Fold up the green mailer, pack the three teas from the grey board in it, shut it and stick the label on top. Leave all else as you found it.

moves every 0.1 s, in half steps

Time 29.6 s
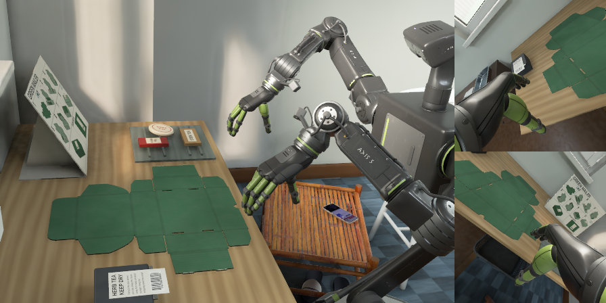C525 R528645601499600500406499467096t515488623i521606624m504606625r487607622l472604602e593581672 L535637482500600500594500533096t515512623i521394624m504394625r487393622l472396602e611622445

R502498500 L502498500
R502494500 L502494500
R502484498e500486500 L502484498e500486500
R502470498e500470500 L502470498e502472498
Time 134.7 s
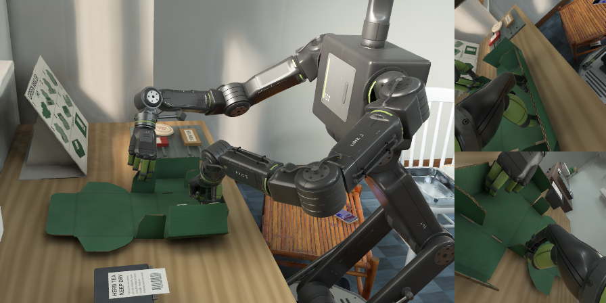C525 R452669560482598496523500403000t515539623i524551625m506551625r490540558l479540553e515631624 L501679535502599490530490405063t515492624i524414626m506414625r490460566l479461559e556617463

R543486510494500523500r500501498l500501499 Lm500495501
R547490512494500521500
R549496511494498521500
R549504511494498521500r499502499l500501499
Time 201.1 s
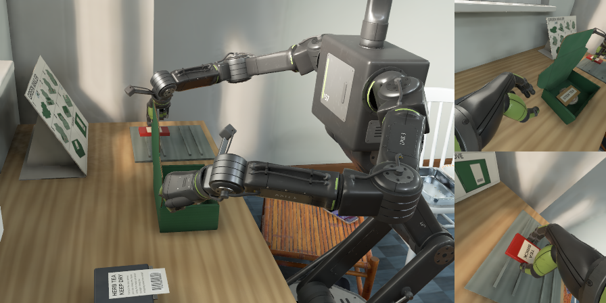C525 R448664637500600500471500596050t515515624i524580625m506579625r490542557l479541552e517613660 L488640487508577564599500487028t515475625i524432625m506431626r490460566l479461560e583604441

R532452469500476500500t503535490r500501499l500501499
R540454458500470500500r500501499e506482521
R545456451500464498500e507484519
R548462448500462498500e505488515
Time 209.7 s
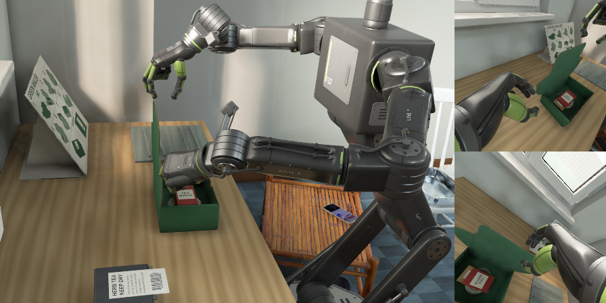C525 R465603550491600498403491478032t515523624i524571625m506571624r490541565l479539559e502582629 L488628486508577564599500487028t515475625i524432625m506431626r490460566l479461560e583591441

R454498498m500502500r500500501l500500501
Rm500503501
Rt500498500i500501500
hold
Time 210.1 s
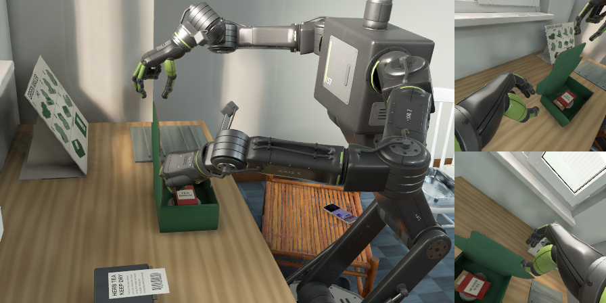C525 R461603550492600498403491478038t515521624i524574625m507574625r490540566l479539560e502582628 L488628486508577564599500487028t515475625i524432625m506431626r490460566l479461560e584591441

hold
hold
R500500502
R502502502
hold
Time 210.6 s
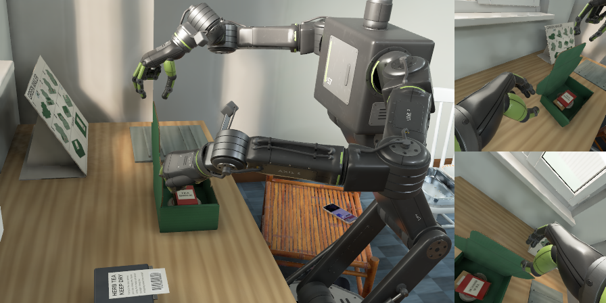C525 R460603550491600498403491478039t515520624i524574625m507574625r490540566l479539560e502582628 L488628486508576564599500487028t515475625i524432625m506431626r490460566l479461560e584591441

hold
R502496502
hold
R504512503497500504500t500505500i500495500m500495500
R509540504496500509500e505522519
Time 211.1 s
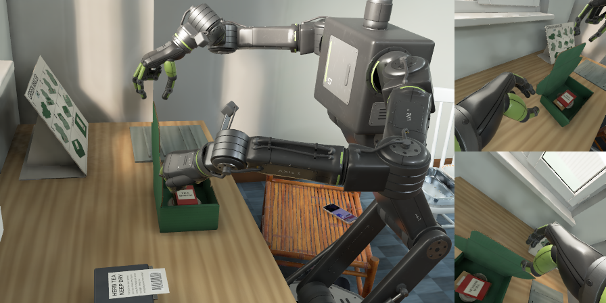C525 R461604550490600498403490478037t515521624i524573625m506573625r490540566l479539560e502583628 L488628486508576564599500487028t515475625i524432625m506431626r490460566l479461560e584591441

R511554506498500514500i500495500m500495500
R509552506497500516500t500504500i500495500m500495500
R508546503496500513500i500495500m500495500
R506538503496500511500t500503500i500495500m500495500
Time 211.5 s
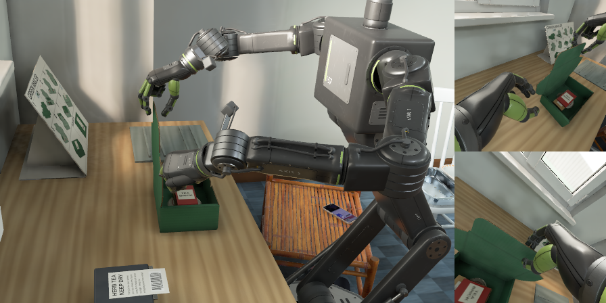C525 R462615550480598495404480479024t515526624i524566625m506566625r490540566l479539560e504590633 L488628487508577564599500487028t515475625i524432625m506431626r490460566l479461560e584591441

R504528503499500508500t500504500i500495500m500495500
Ri500495500m500495500
Rt500504500i500495500m500495500
Rt500504500i500495500m500495500
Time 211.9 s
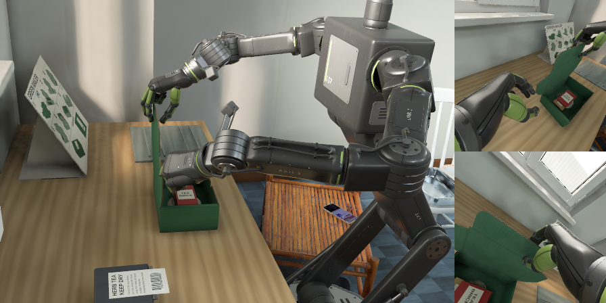C525 R462619550477597495405476479014t515530624i524560626m506560625r490540566l479539560e505592634 L488628486508576564599500487028t515475625i524432625m506431626r490460566l479461560e584591441

Rt500504500i500495500m500495500
Rt500504500i500494500m500495500
Rt499504500i500494500m500499500
R502500502t499504500
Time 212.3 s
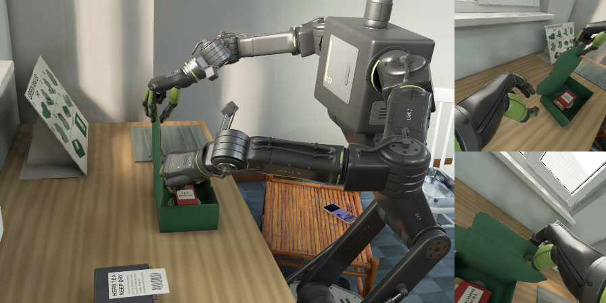C525 R462619550477597495405476479006t516535624i524555626m507555626r490540566l479539560e505592633 L488628486508577564599500487028t515475625i524432625m506431626r490460566l479461560e583591441

Rt500504500i500500499
Rt500505500
Rt500501500i499497499m500499500
Rt502515494i497488497m499491496r500500498l500500498
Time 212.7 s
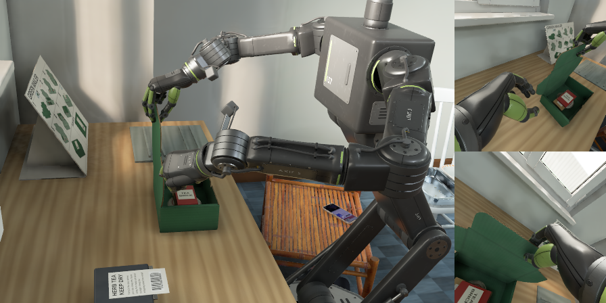C525 R462619550477597495405476479002t515538625i524554625m507556626r490540566l479539560e505592633 L488628486508577564599500487028t515475625i524432625m506431626r490460566l479461560e583591441

Rt504530484i495481492m498484491r500500497l501500497
Rt506540475i494476488m498481488
Rt506539476r500500497l501501497
Rm501483490r500500497
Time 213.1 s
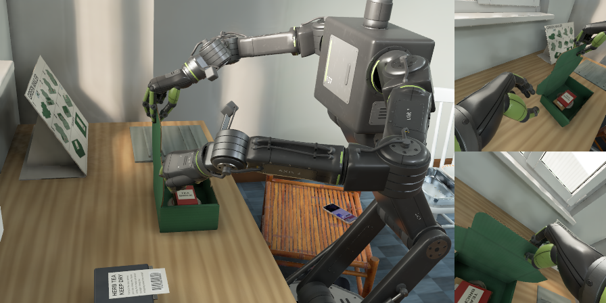C525 R462619550477597495405476479000t515540623i524552626m506552624r490540563l479539557e505592633 L488628486508577564599500487028t515475625i524432625m506431626r490460566l479461560e583591441

Ri493477488l500500498
Rr500500497l500500498
hold
Rr500501497l500501498
R504498503499500508500
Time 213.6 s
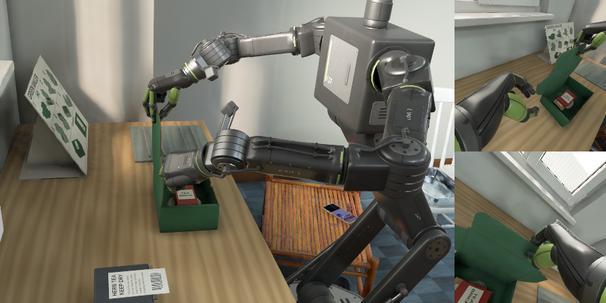C525 R462619550477597495405476479000t515541623i525552626m506552624r490540559l479540554e505592633 L488628487508577564599500487028t515475625i524432625m506431626r490460566l479461560e583591441

R509500504494500521500r500501498l500501498
R513500504492500531500
R513502506492500533500t505538477r499501498l500501498
R513502506492500535500e508518514
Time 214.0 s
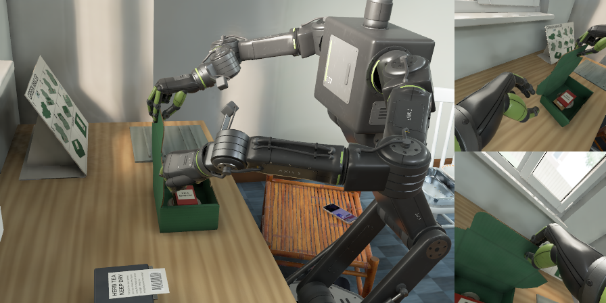C525 R463619550459591491411458481000t515541623i525552626m506552624r490541557l478541552e506596636 L488628486508576564599500487028t515475625i524432625m506431626r490460566l479461560e584591441

R511504504492500535500
R511504504492500535500
R513504504492500535500
R511504506492500535500
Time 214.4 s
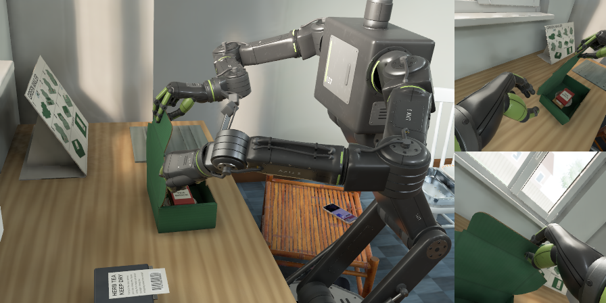C525 R465620551440579487423438484000t515541623i524551626m506553625r490542556l478542551e508601638 L488628486508576564599500487028t515475625i524432625m506431626r490460566l479461560e583591441

R511504506492500535500
R513506504493500537500
R513506504493500537500e511524498
R511506504491500537500e509520496
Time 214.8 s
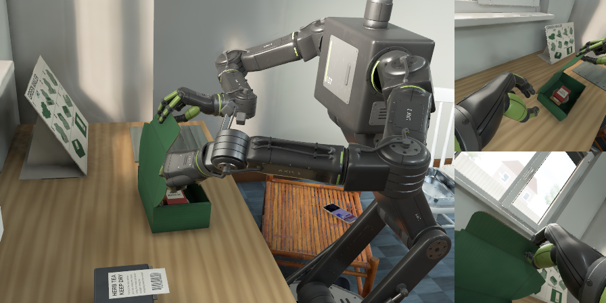C525 R467621551420558482444418488000t515540623i524551626m506553625r490542556l478542551e511607639 L488628487508577564599500487028t515475625i524432625m506431626r490460566l479461560e583591441

R511508504491500537500e509522494
R511510504493500537500
R509510504494500535500
R509510504492502535500
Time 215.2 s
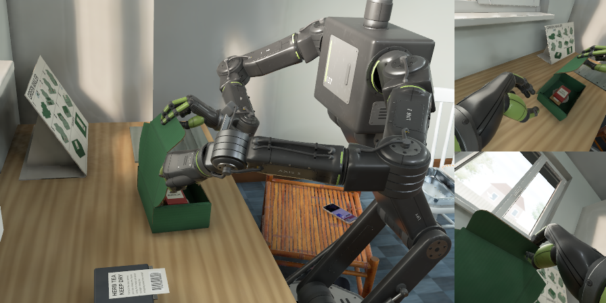C525 R469623551408534479466406493000t515540623i524551626m506553625r490542556l478542551e513612638 L488628486508577564599500487028t515475625i524432625m506431626r490460566l479461560e583591441

R509510506491502537500
R508508503495500530500
R504502503499500516500
R502498502
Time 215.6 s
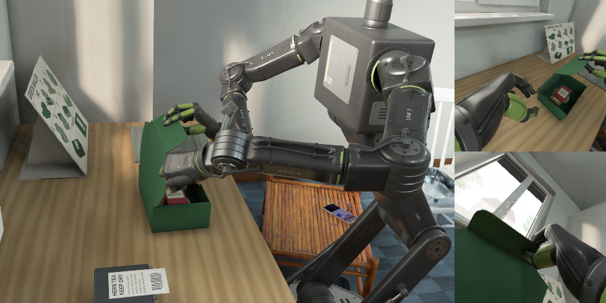C525 R470624552404516478484401497000t515540623i524551626m506553625r490542556l478542551e515616635 L488628486508577564599500487028t515475625i524432625m506431626r490460566l479461560e583591441

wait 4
R502496502
hold
hold
hold
R501496504t502521491i496488494m499490494r500501500
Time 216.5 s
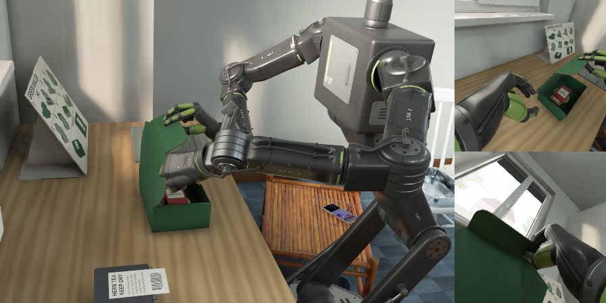C525 R470624552404516478484401497000t515540623i524551626m506553625r490542556l478542551e515616635 L488628486508577564599500487028t515475625i524432625m506431626r490460566l479461560e583591441

R501494504t500501500i500499500m500499500r500500499
R500494502t500498500i500502500m500502500r500499500e495494495
R500494500500500500500t500497500i500504500m501504500r500499500e494492497
R498492502504494489500t500491499i500512499m500511499r500499502l500499501e494484513
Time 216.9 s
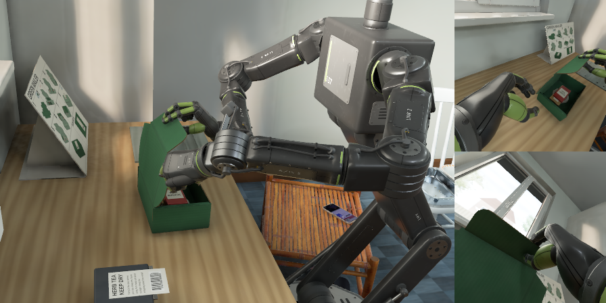C525 R469623552404516479484401497004t515536624i525555626m506555625r490541556l478542551e514615635 L488628487508577564599500487028t515475625i524432625m506431626r490460566l479461560e583591441

R491492503507488475500t500482499i499520498m500517500r500501504l501498505e490472531
R489492504510488467500t500484500i499520498m500514500r500499505l500499504
R489490502510490467500t500492501i498515498l501498504
R492490501510492467500t500500501i499503500m501502500r500499506l500499504
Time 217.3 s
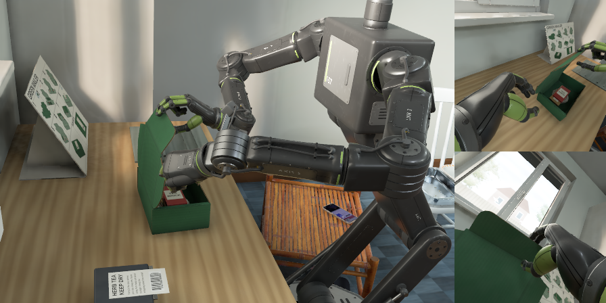C525 R467622551413541473461409488040t515520624i523578624m506572625r490540561l478539556e512609642 L488628487508577564599500487028t515475625i524432625m506431626r490460566l479461560e583591441

R492488501510496465500i500496501l501499504
R494484501510500465500i501494501e486464508
R494480501510500465500e484458499
R494476501512500466500r500500501l500500501
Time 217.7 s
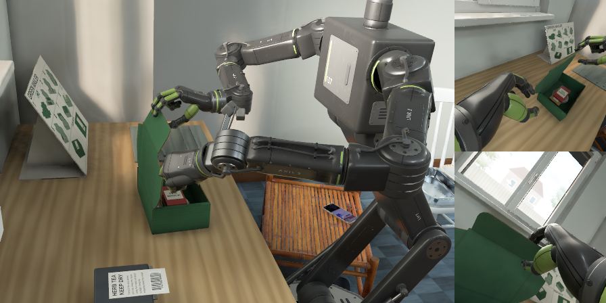C525 R466620551427564476439423481035t515522624i524572625m507572625r490540565l479539559e510601644 L488628486508576564599500487028t515475625i524432625m506431626r490460566l479461560e583591441

R494472501512500466500
R496468501512500466500i500499501
R498462502510500465500
R508448503510500465500e485444493
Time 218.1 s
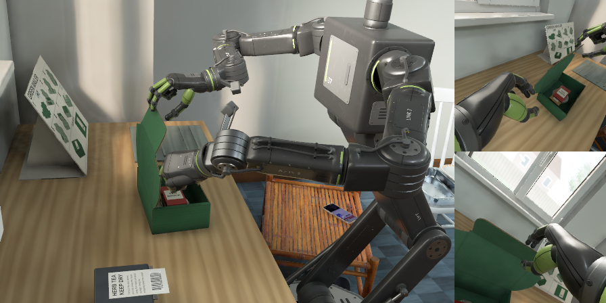C525 R465614551446582482422443475035t515522624i524571626m507572625r490540566l478539560e507592643 L488628487508576564599500487028t515475625i524432625m506431626r490460566l479461560e583591441

R517438507512500468500e485438491
R517456507508500479500e491456492
R509484504e497484495
Re500502500
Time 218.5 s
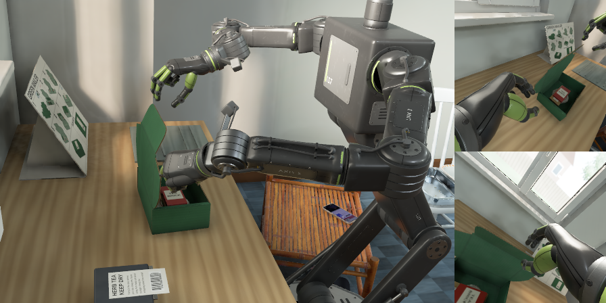C525 R468607552457589486415454473034t515522624i524571626m507572625r490540566l478539560e505583642 L488628486508576564599500487028t515475625i524432625m506431626r490460566l479461560e584591441

hold
hold
hold
R502498502
R495498515495498493500t500501500i500499500m500499500 L497504504506494501500
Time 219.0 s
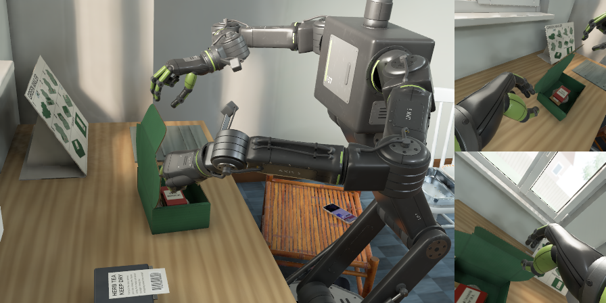C525 R468607552457589486415454473034t515522624i524571626m507572625r490540566l478539560e505584642 L488628486508576564599500487028t515475625i524432625m506431626r490460566l479461560e583591441

R484498542489492482500 L489514504516484501500
R475498561483490472500m500499500 L483524503524478502500
R472498564481490470500 L481526505528478503500
R475498561479488470500 L481526505528476503500
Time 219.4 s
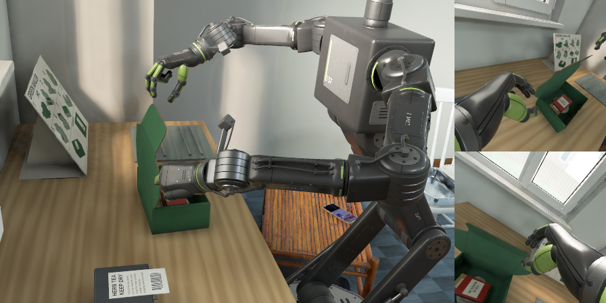C525 R465607560471593476411465472033t515523624i524570626m507571625r490540566l479539560e511584657 L485632487499567574600502499028t515475625i524432625m506431626r490460566l479461560e585596442

R476500557479488472500 L481528503528476503500
R474500554478492474500e533494555 L481528503528476505500
R474502552476492473500e530494546 L481528503528476505500
R477502551476494475500 L481526503526476503500
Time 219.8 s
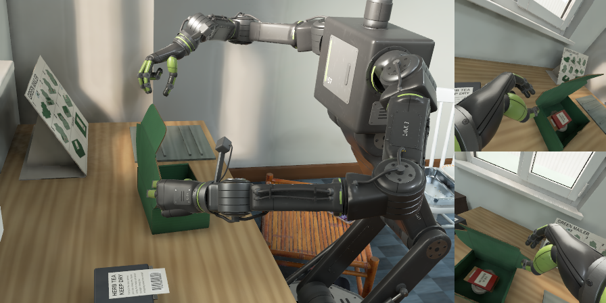C525 R459608573496590457407481468033t515523624i524570626m507571625r490540566l479539560e518583669 L479638488482548586598503519028t515475625i524432625m506431626r490460566l479461560e587605445

R477504551474496477500 L481526505528476503500
R477510549471496479500 L487522504522480502500
R477520549471496479500
R477530549469496478500 L500500502
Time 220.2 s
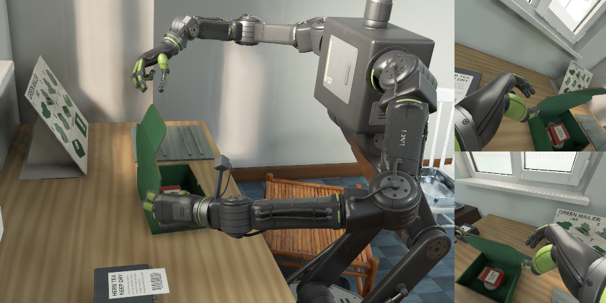C525 R454610583512579440406490468033t515523624i524570626m507571625r490540566l479539560e523586675 L475642488470535589595500532028t515475625i524432625m506431626r490460566l479461560e588612448

R477540547469498478500
R478546543469498478500
R479552537469498480500
R481556529469498482500
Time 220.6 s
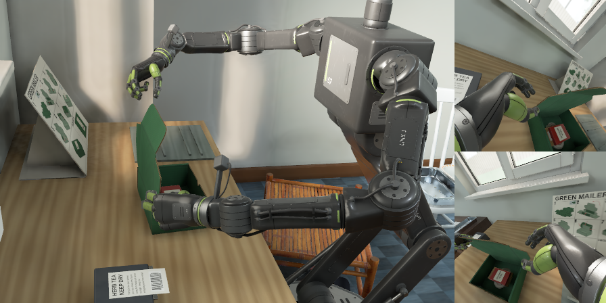C525 R449619592524561424405497468033t515523624i524570626m507571625r490540566l479539560e526595675 L475642489470535589595500532028t515475625i524432625m506431626r490460566l479461560e587612448

R482558519472500487500
R485556505475500490500
R483558491479500492500
R479558480481500493500
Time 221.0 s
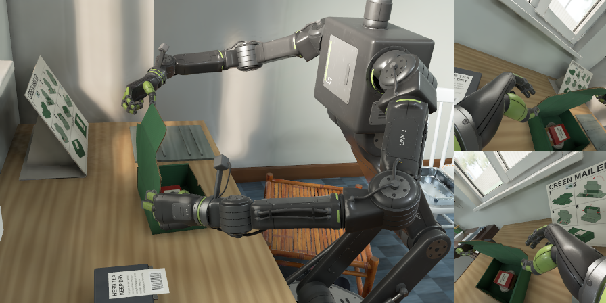C525 R445632593529543414405499468033t515523624i524570626m507571625r490540566l479539560e525607667 L475642489470535589595500532028t515475625i524432625m506431626r490460566l479461560e587612448

R477562469483500495500
R483548472489500496500
R495524485
hold
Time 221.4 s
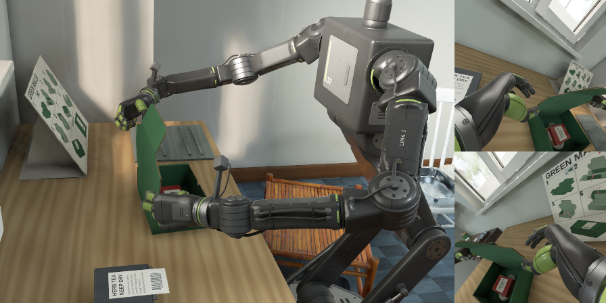C525 R441642588530534411405500468033t515523624i524570626m507571625r490540566l479539560e521614656 L475642489470535589595500532028t515475625i524432625m506431626r490460566l479461560e587612448

R504496501
hold
hold
hold
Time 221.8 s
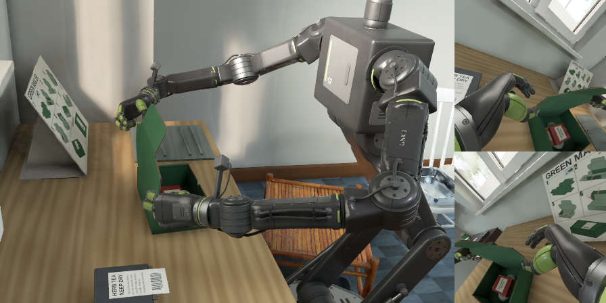C525 R441641588530534411405500468033t515523624i524570626m507571625r490540566l479539560e522614656 L475642489470535589595500532028t515475625i524432625m506431626r490460566l479461560e587612448

R502498498e496494499
hold
R502496500
hold
hold
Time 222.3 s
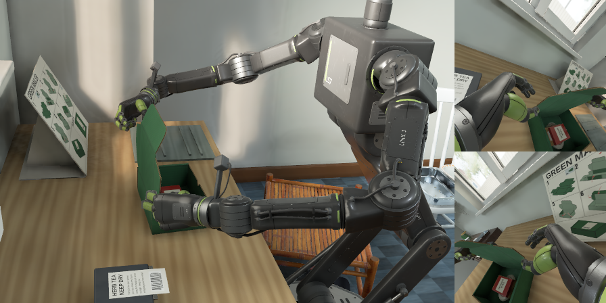C525 R441641588530534411405500468033t515523624i524570626m507571625r490540566l479539560e521613656 L475642489470535589595500532028t515475625i524432625m506431626r490460566l479461560e587612448

R507500485t500505500i500494500m500495500 L497498516t500493499i500504500m500506499
R514500470 L492500533
R515502464t500505500i500493500m500495500 L491500541t500494500i500504500
R514500466t500505500i500493500m500495500 L491500537t500497500i500504500m500504500
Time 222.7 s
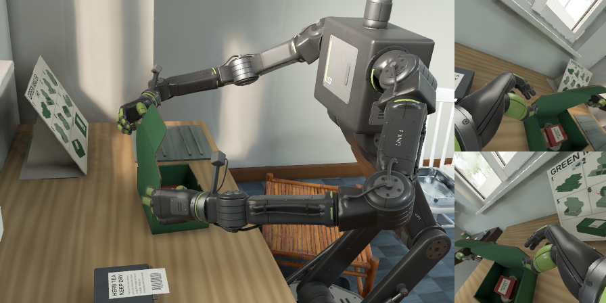C525 R443642582530534411405500468021t515528625i524563626m507566625r490540566l479539560e522614656 L473643495470535589595500532017t515468624i524436625m506437625r490460566l479461560e585613449

R515500464t500505500i500493500m500495500 L491500539t500497500i500504500m500504500
R514500466t500504500i500493499m500495500 L492500535t500496500i500505500m500504500
R510498479t500505500i500493499m500495500 L494500521500498500500t500496500i500505500m500504500
Rt500505500i500494500m500495500 Lt500496500i500505500m500504500
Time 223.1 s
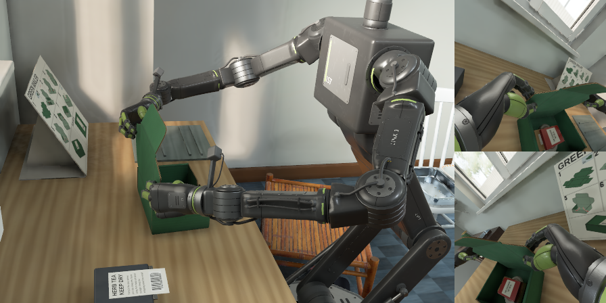C525 R445642576530534411405500468008t515534625i524555625m507559625r490540566l479539560e522616655 L471643501469535589594500533007t515464624i524442625m506442625r490460566l479461560e582613450

Rt500505500i500495500m500495500 Lt500496500i500505500m500504500
Rt500505500i499497500m500495500 Lt500496500i500505500m500505500
R502498500t500505500i499500500m500495500 Lt500496500i500505500m500505500
Rt500502499i499498499m500499499 Lt500499500i500502500m500501500
